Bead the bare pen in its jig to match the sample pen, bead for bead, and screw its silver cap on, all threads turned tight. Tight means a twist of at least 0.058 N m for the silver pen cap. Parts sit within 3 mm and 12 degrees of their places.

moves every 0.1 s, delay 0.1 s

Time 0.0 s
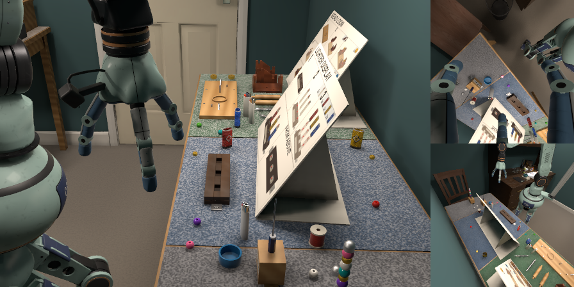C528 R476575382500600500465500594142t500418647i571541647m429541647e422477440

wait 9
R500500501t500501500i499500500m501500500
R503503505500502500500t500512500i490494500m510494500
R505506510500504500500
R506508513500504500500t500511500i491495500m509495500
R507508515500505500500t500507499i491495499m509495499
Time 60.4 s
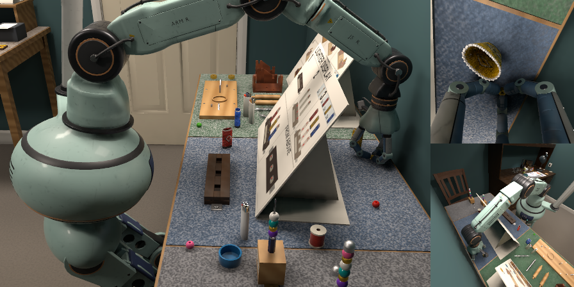C528 R606639486500600500596500471009t500487631i510506632m489506632e528535485

hold
hold
R500495500
R499488500
R498478500
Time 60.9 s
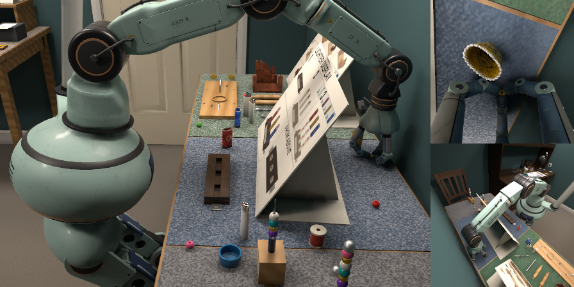C528 R605637486500600500596500472009t500487631i511506632m489506632e528534485

R496468500
R494460500
R492455500
R491451500
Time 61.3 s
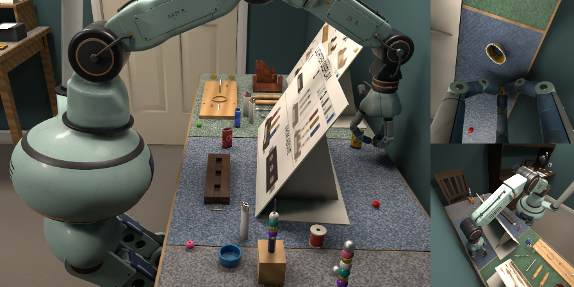C528 R604625486501600500596500472009t500487631i511506632m489506632e525526485

R490448500
R489448500
R490449500
R490448500
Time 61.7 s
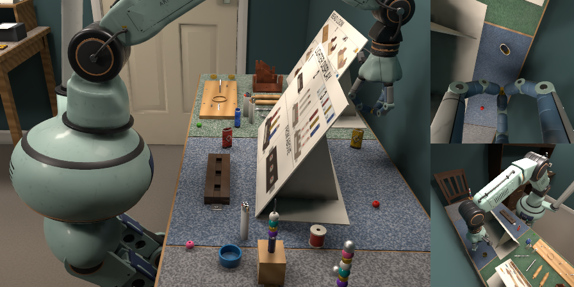C528 R600603486501600500596499472009t500487631i511506632m489506632e517512485

R490449499
R488450495
R485451490
R481457481
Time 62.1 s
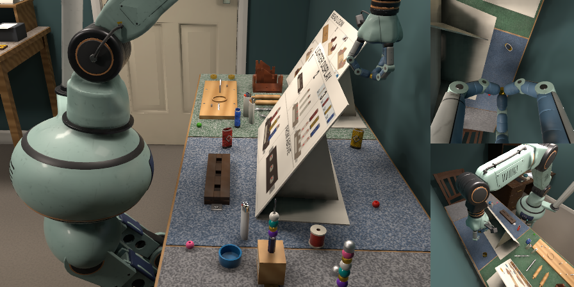C528 R595580485501600500596499471009t500487631i511506632m489506632e509502484

R477463472
R475474464
R474484459
R473492456
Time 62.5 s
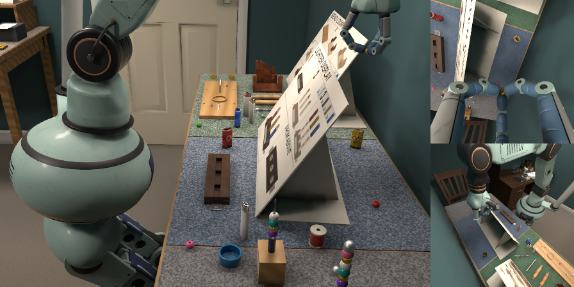C528 R586565474501600501596499472009t500487631i510506632m489506632e499492481

R473497454
R474500455
R473501454
R473502454
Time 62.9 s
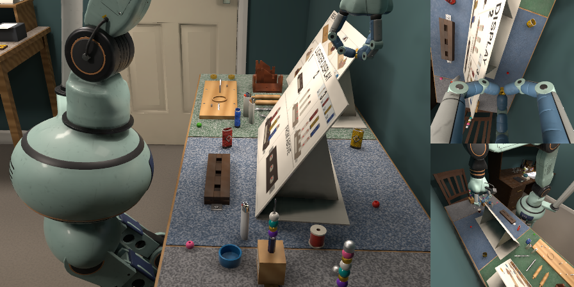C528 R574563454501600501596500471009t500487631i510506632m489506632e490486475

R472503455
R472504456
R472505456
R471505456
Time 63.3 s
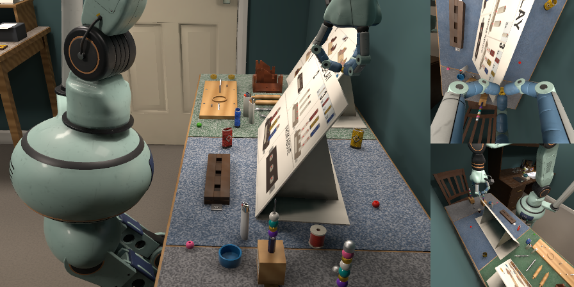C528 R562564434501600501596500472009t500487631i510506632m489506632e485483470

R471506457
R470507457
R470508457
R470510459
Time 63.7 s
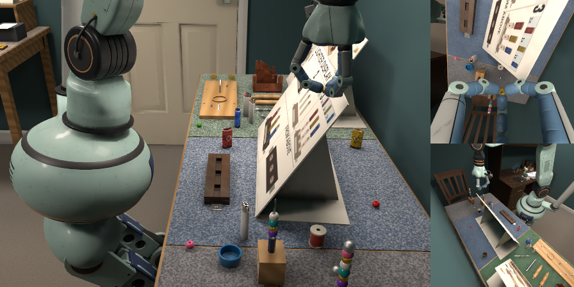C528 R549566415501600501596500472009t500487631i510506632m489506632e481482465

R470513459
R471518461
R472524463
R478531469
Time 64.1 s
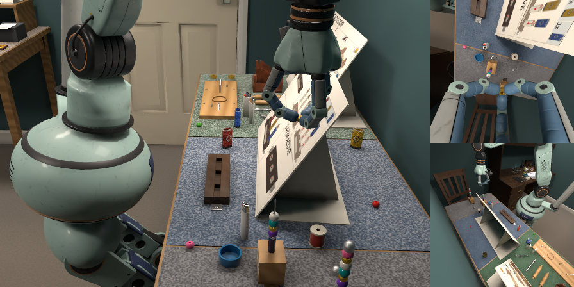C528 R535574395501600501596500472009t500487631i510506632m489506632e480484455

R483537476
R489536485
R495530493
R498522498
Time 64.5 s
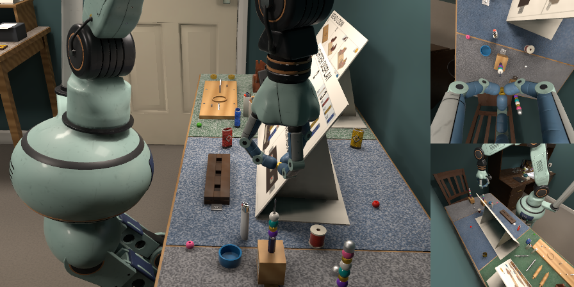C528 R529587386500600501596500472009t500487631i510506632m489506632e481487449

R500514500
R500506500
hold
hold
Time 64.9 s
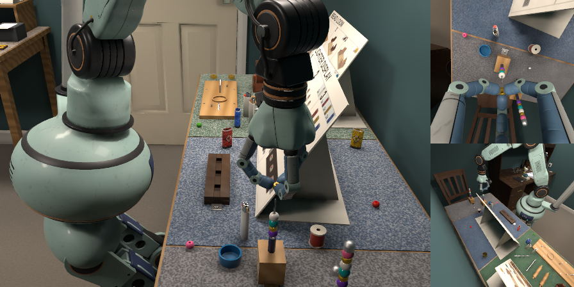C528 R528594386500600501596500471009t500487631i510506632m489506632e483489447

hold
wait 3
R500506501
R500512501
R500513500
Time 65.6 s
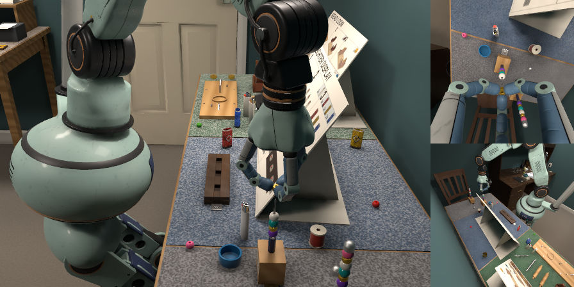C528 R528595386500600501596500471009t500487631i510506632m489506632e483489447

R500510500t500502500i497497498
R500508500
R500509500
R500512500
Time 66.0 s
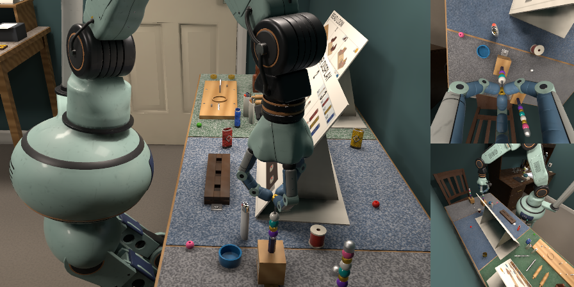C528 R528600386500600501596500471009t500487632i511505632m489506632e485490445

R500515500t500502498
R500513500i496499498m503498498
R500507500
R500504500
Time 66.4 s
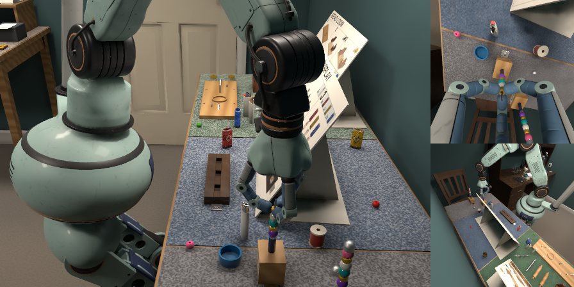C528 R528605386500600501596500471008t500487632i511505632m489506632e486492444

hold
hold
R500500500
hold
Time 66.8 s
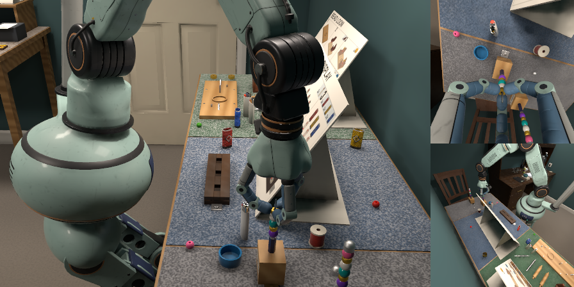C528 R528606386500600501596500471008t500487631i511505632m489506632e487492443

Rt500501500i497499499m502499499
Ri499500500m501499500
Rt500499500i501501500m499501500
Rt500497500i503502500m497502500
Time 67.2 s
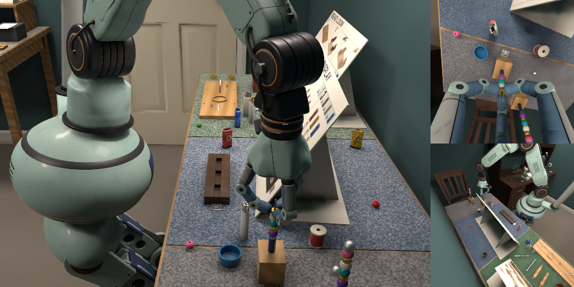C528 R528606386500600501596500471009t500487632i511506632m489506632e487492443

Rt500494500i504502499m496503499
Rt500495500
Ri503502500m497502500
Ri503502501m498501501
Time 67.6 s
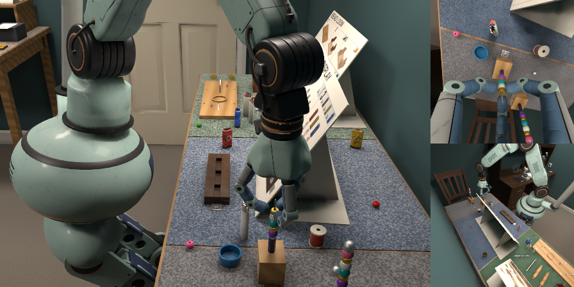C528 R528606386500600501596500471018t500482632i515508632m485509631e487492443

Rt500499501i502502501
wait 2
R500493500
R500485500
R499479500
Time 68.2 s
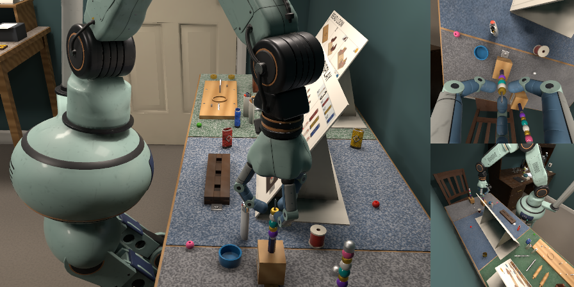C528 R528605386500600501596500471022t500480633i517509632m484509632e486492444

R498476501
R493482503
R486491506
R477504510
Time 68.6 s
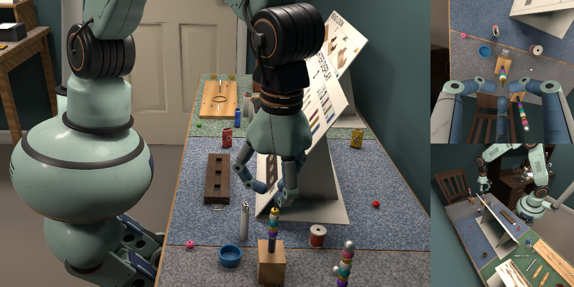C528 R526595387500600500596500471022t500480633i517510632m484509632e482487448

R469514514
R465521516
R462526517
R463529517
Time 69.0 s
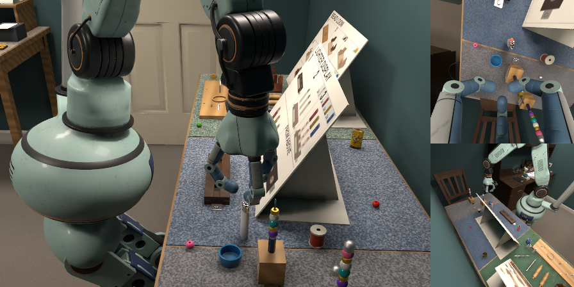C528 R512602393501600501596500471022t500480633i517510632m484509632e477484451

R465530516
R467532515
R472531512
R479529509
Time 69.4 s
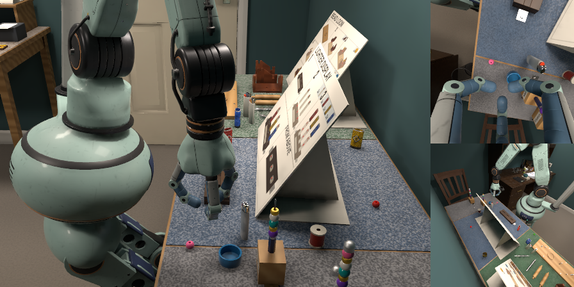C528 R499614399501600501596500471022t500480633i517510632m484509632e476484449

R486524506
R493518503
R498511501
R500505500
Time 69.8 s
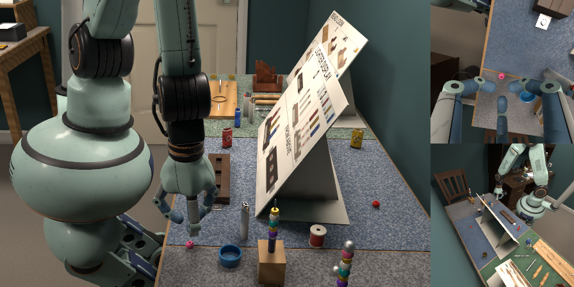C528 R492625402500600501596500471022t500480633i517510632m484509632e478487444

hold
hold
hold
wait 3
R500506500
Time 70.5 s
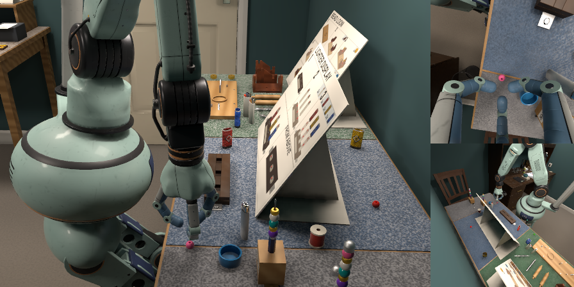C528 R492626402500600501596500471022t500480633i517510632m484509632e478488443

R500513500
R500520500
R500522500
R500519500
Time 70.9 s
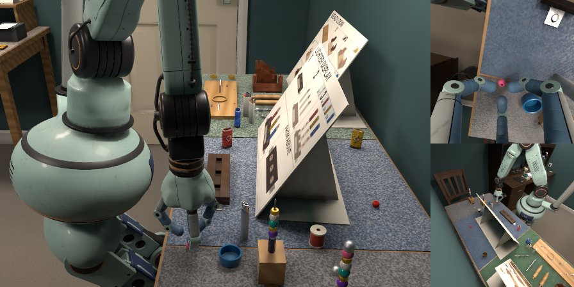C528 R492632402500600501596500471022t500480633i517510632m484509632e481491440

R500514500
R500510500
R500506500
R500503500
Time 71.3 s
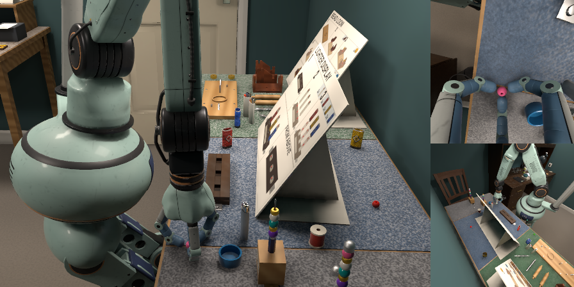C528 R492638402500600501596500471022t500480633i517510632m484509632e484495435

hold
hold
Rt500505500i496498500m504498500
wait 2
Rt500504500i496498500m504498500
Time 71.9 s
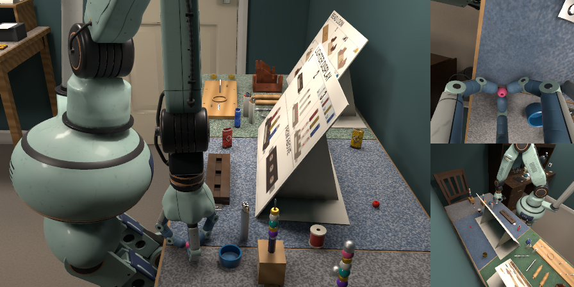C528 R492638402500600500596500471016t500484632i514508632m486508632e484495435

R500501501t500501501i496498501m501499501
Rt500500499i498499499m502499499
Rt500501498i496498497m504498497
Ri497498497
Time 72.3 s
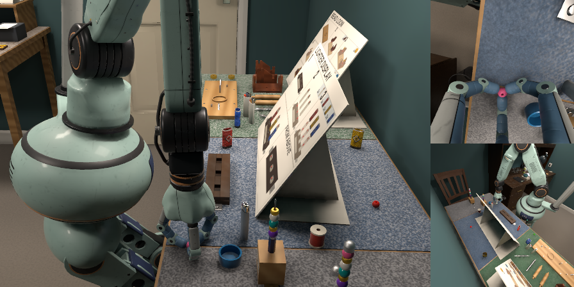C528 R492638402500600500596500471013t500486633i512507633m487507633e484495435

hold
hold
R500495500
R500489500
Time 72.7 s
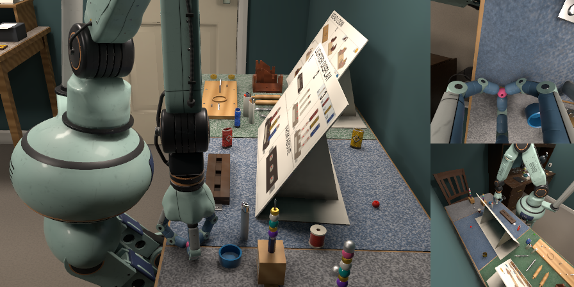C528 R492638402500600500596500471012t500486632i512507632m488507631e484496435

R502480499
R505471497
R512464494
R520460491
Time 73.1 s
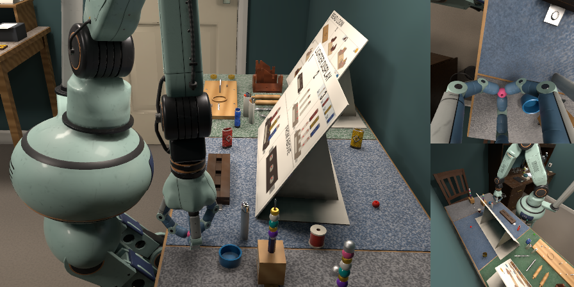C528 R493630402500600500596500471012t500486632i512507632m488507631e481490440

R526459489
R529462488
R531464486
R532464485
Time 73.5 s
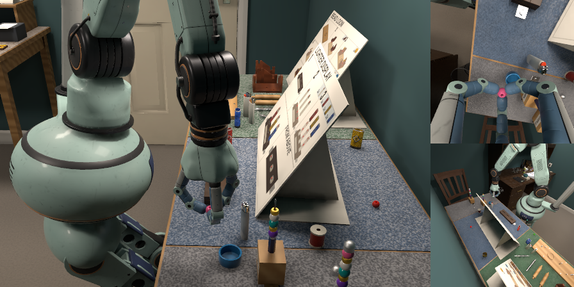C528 R503613397500600500596500471012t500486632i512507632m488507631e478485449

R533466485
R533467485
R530473486
R527478488
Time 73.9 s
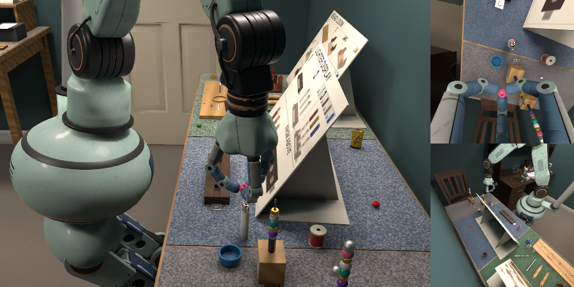C528 R518598391500600500596500471012t500486632i512507632m488507631e479485450

R522488490
R517496492
R510503496
R504507499
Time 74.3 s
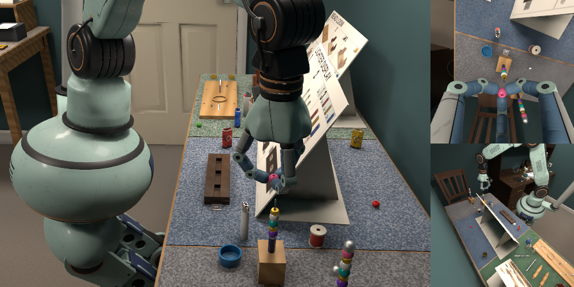C528 R528592386500600501596500471012t500486632i512507632m488507631e483488447

R500506500
hold
hold
hold
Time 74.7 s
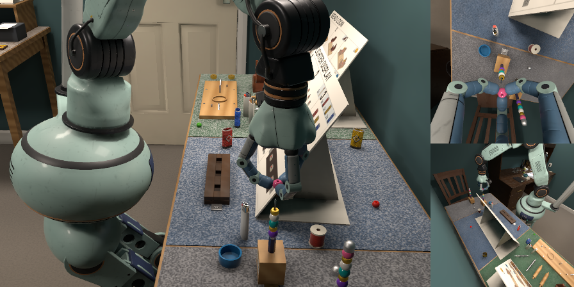C528 R528594386500600501596500471012t500486632i512507632m488507631e483489447

hold
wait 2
R500506500m503498498
R500511500
R500512500
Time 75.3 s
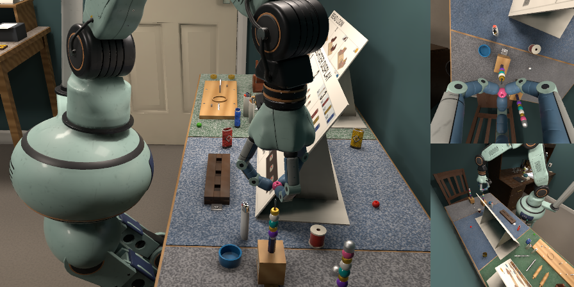C528 R528595386500600501596500471012t500486632i512507632m488507631e483489447

R499510500
R499508500
R500507500
R500509500
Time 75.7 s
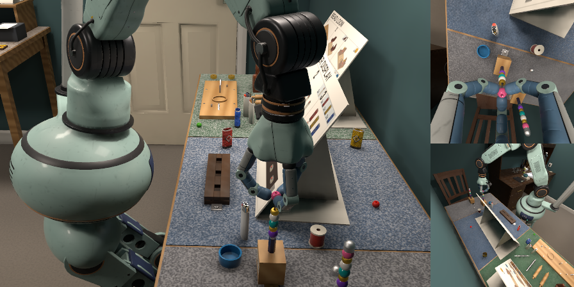C528 R528599386500600501596500471012t500485632i512507632m488506631e485490445

R500511500
R500509500
R500506500
R500503500
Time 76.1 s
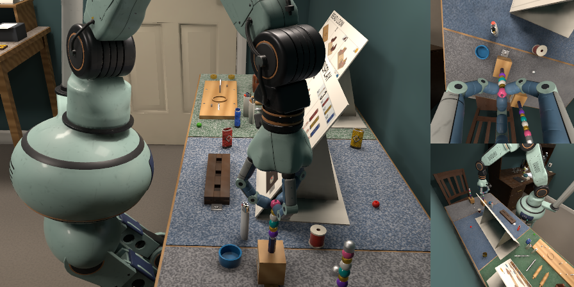C528 R528603386500600501596500471012t500485632i512507632m488506631e486491444

hold
hold
Ri498499499m502498499
Rt500501500i499500500m501499500
Rt500499500i501501500m499501500
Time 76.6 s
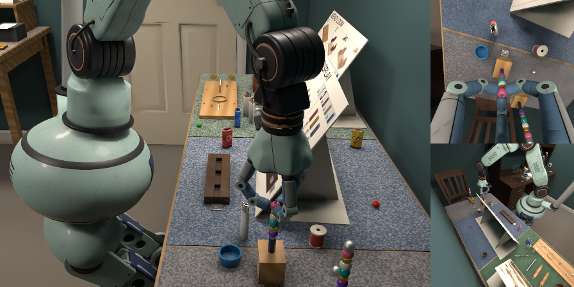C528 R528604386500600501596500471012t500485632i512507632m487506632e486492444

Rt500497500i503502500m497502500
Rt500496500
hold
Ri502501500m498501500
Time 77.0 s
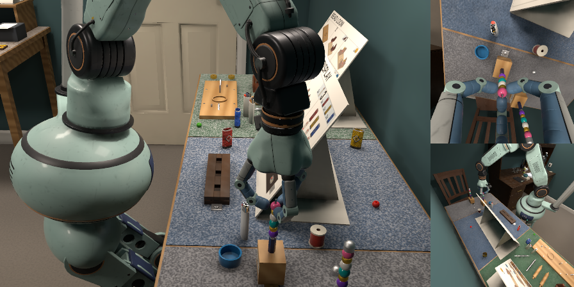C528 R528604386500600501596500471018t500482632i515508632m485508632e486492444

Rm499501500
Ri502501501m499501501
Rt500499501
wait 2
R500493500
R500486500
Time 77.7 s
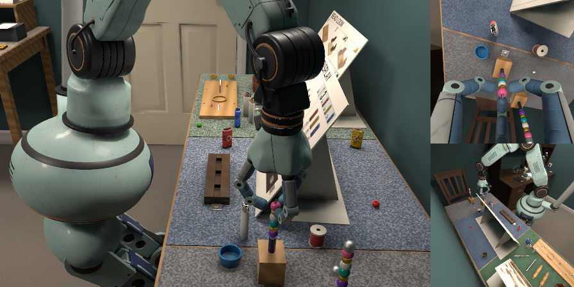C528 R528604386500600501596500471022t500480633i517510633m483509633e486492444

R501480500
R503480500
R511489500
R520501500
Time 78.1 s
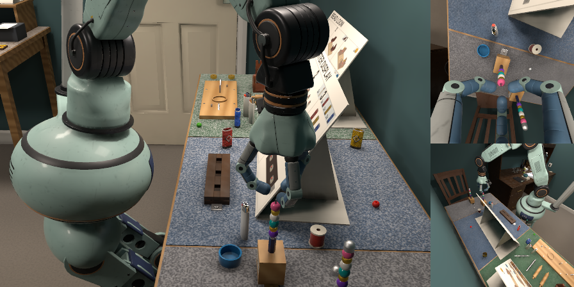C528 R529596386500600500596500471022t500480633i517510633m483509633e484489446

R529514500
R535524501
R537530501
R536533500
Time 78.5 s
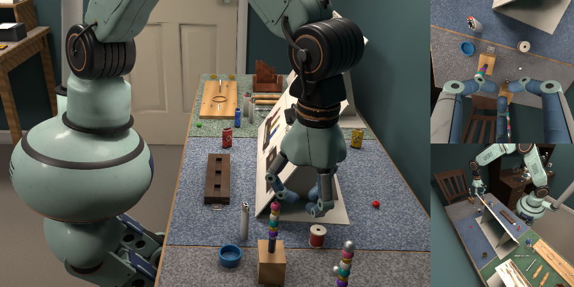C528 R544604386500600501596501471022t500480633i517510633m483509633e494498442

R533536500
R528537501
R519533501
R511527500
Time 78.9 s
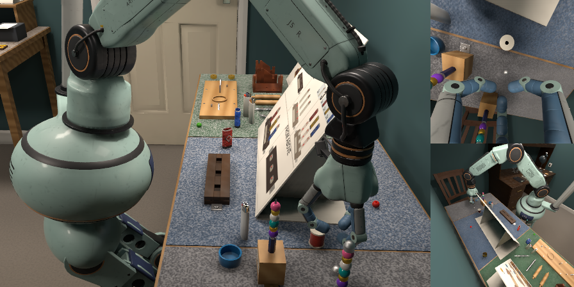C528 R555618387499600501596501471022t500480633i517510633m483509633e502508438

R505520500
R501513500
R500506500
hold
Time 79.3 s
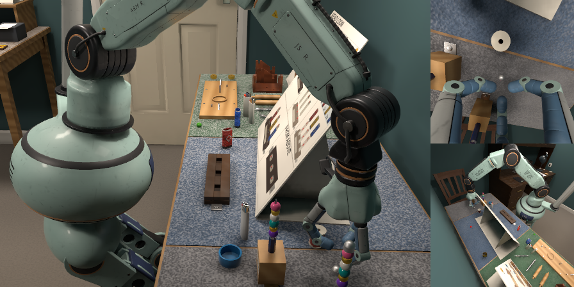C528 R557626387500600501596500471022t500480633i517510633m483509633e505514436

hold
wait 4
R500506500
R500513499
R500520499
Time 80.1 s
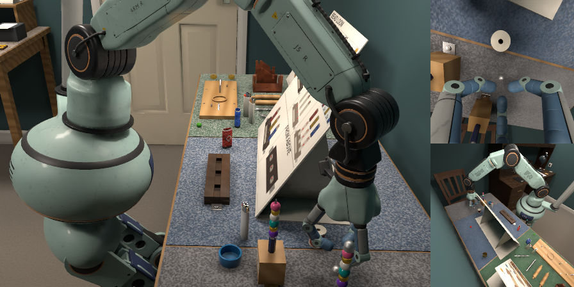C528 R557627387500600501596500471022t500480633i517510633m483509633e506515436

R499523499
R499520500
R500514500
R500509500
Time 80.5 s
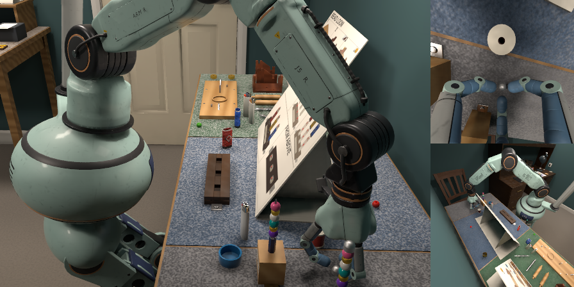C528 R557636386500600501596500471022t500480633i517510633m483509633e508520434

R500507500
hold
Rm500501500
hold
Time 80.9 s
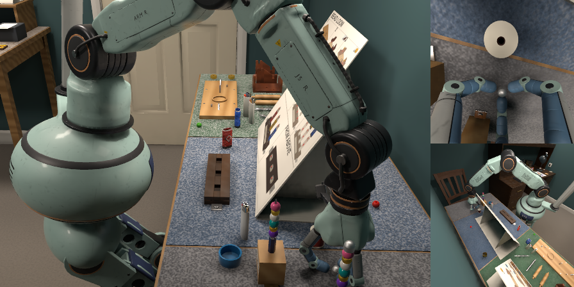C528 R557638386500600501596500471022t500481632i517510633m484510632e508521433

hold
Rt500505500i496498500m504498500
hold
Ri496498500
Rt500504500i496498500m504498500
Rt500504500i496498500m504498500
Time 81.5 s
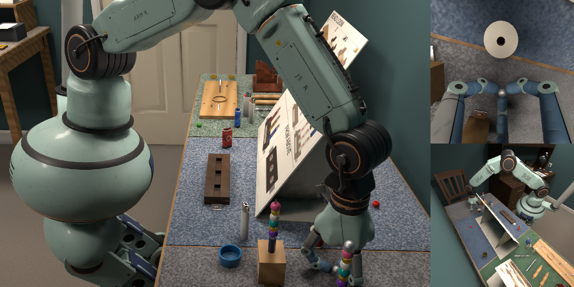C528 R557638386500600501596500471014t500485632i513508632m487508632e508521433

Rt500499500i498499500m500500501
Rt500500499i498499498m502499498
Rt500502497i495497496m505497496
Rt500505497i494496495m507496495
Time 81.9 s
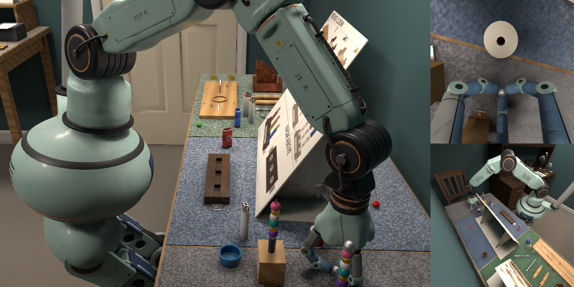C528 R557638386500600500596500471012t500486632i512507632m488507632e508521433

hold
hold
Rm505497497
hold
hold
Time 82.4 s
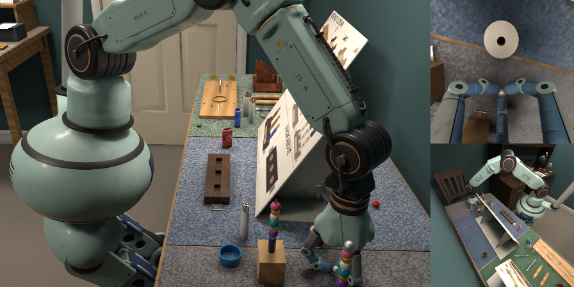C528 R557639386500600501596500471010t500487632i511506631m489506631e508521433

R500495500
R500488500500499500500
R500479500500495500500
R499474500500491500500
